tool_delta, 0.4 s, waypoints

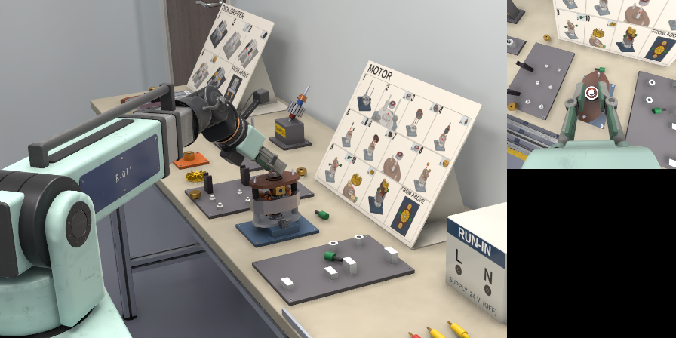R 4 592 1571, 53 69 50, 68 1 -74, 23. Base. Camera 729, -2 36 93, 100 6 0

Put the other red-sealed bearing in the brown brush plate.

R495500504500500500477 B500500500
